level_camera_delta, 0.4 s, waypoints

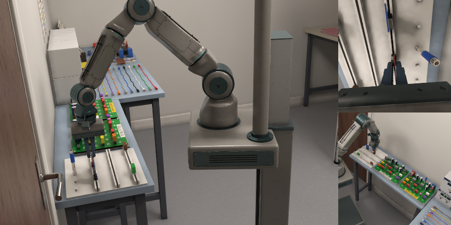R -319 656 1319, -1 100 0, -97 -1 -25, 6. Base. Camera 725, -2 36 93, 100 6 0

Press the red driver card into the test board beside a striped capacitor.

R500494501500500500494 B500500500
